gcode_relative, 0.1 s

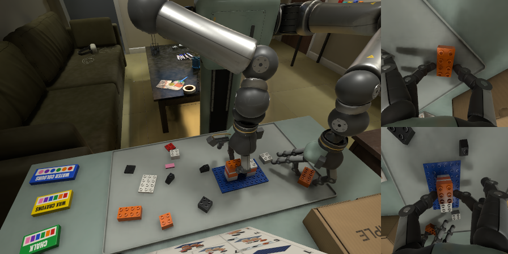R 554 -56 81, -5 -2 -100, -97 -22 6, 30, tips 0 -23 144, 23 78 145, 0 25 146, -23 82 144. L 579 171 28, -3 -4 -100, 66 75 -5, 36, tips 0 28 145, 23 -100 131, 0 -25 147, -23 -102 129. Base. Camera 937 -195 560, -76 1 -65, 4 100 -3

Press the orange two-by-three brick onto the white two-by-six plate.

T1 G91 G1 X-0.2 Y0.0 Z6.1 A0.0 B0.0 C0.0 S44.0
T1 M100 (thumb) 0.0 -2.2 0.5
T1 M100 (index) 0.0 7.6 -4.1
T1 M100 (middle) 0.0 1.6 0.2
T1 M100 (ring) 0.0 7.0 -4.5
T2 G91 G1 X-0.1 Y0.3 Z-0.1 A0.0 B0.0 C0.0 S26.9
T2 M100 (thumb) 0.0 -1.5 0.0
T2 M100 (middle) 0.0 1.5 0.0
